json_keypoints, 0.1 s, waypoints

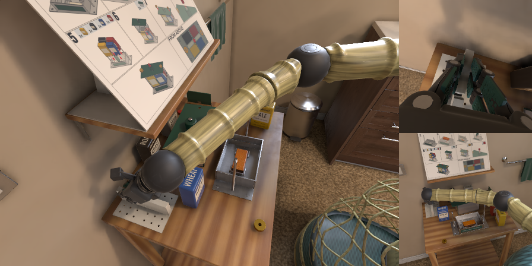R 885 437 63, 64 11 -76, 17 -99 0, 16. Camera 541 567 581, 38 -59 -71, -87 -49 -7
{"arm": {"points": [808.2, 423.8, 154.2, 882.0, 454.4, 63.0, 887.9, 419.2, 62.9]}}

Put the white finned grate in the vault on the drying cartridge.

{"arm": {"points": [801.9, 437.8, 179.2, 875.9, 465.0, 87.6, 880.8, 436.5, 87.6]}}
